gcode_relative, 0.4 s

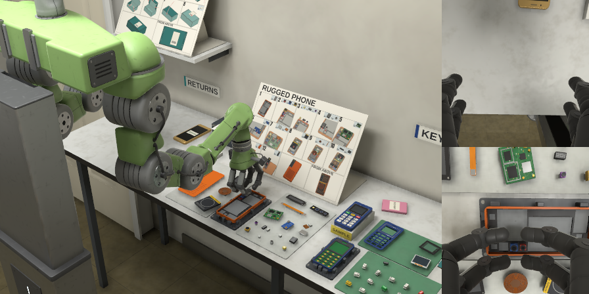R 523 -142 49, -2 -14 -99, -100 -4 3, 12, tips 18 -14 131, 18 14 130, -18 14 130, -18 -14 131. L 532 357 164, 0 0 -100, 0 -100 0, 126, tips 18 74 147, 18 -74 147, -18 -74 147, -18 74 147. Base. Camera -617 -1088 1077, 63 59 -50, 66 -75 -3

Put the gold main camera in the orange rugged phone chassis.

T1 G91 G1 X-48.8 Y-49.6 Z-1.3 A1.2 B-1.0 C3.7 S15.5
